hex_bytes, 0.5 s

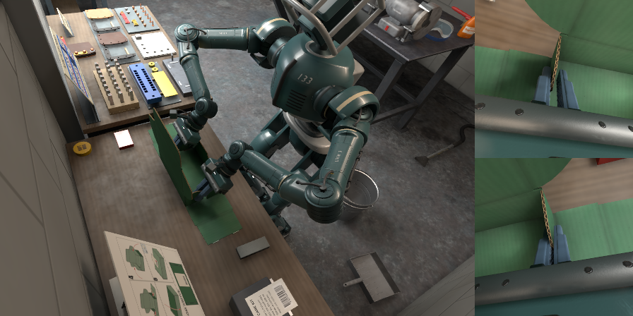R -134 839 708, -56 77 -31, -49 -1 87, 3. L -22 829 518, -59 74 -33, -48 0 88, 11. Base. Camera 1647, 10 77 64, 99 -13 0

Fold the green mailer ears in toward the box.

7FA8067FE800800800FFE98E7E55AB81C4F77E7C75800800800
